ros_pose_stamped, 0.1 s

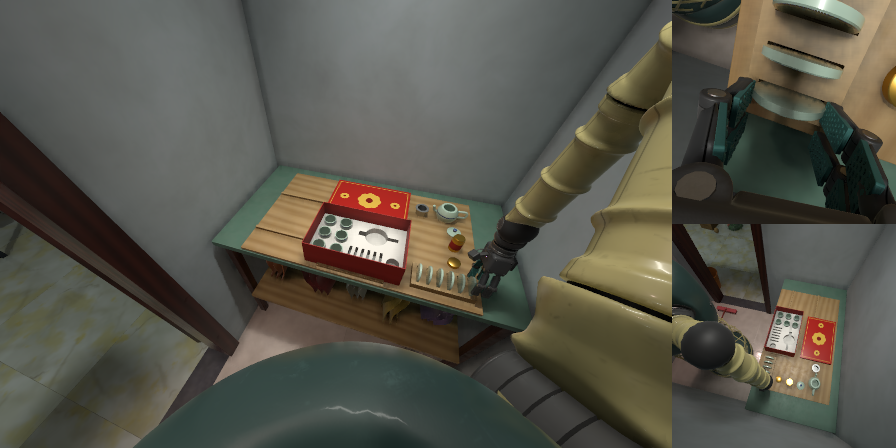R 364 -563 66, -15 10 -98, 83 -52 -18, 62. Base. Head -14 47. Camera 128 -21 732, 67 -17 -73, -25 -97 0
pose: {position: {x: 0.3636, y: -0.5631, z: 0.0658}, orientation: {x: -0.871, y: -0.482, z: 0.043, w: 0.080}}
gripper: {position: 0.0616}
base: {forward: 0.0000, left: 0.0000, turn_left: 0.000}
head: {pan: -0.249, tilt: 0.813}

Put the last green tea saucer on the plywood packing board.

pose: {position: {x: 0.3638, y: -0.5625, z: 0.0643}, orientation: {x: -0.872, y: -0.482, z: 0.042, w: 0.077}}
gripper: {position: 0.0519}
head: {pan: -0.246, tilt: 0.813}
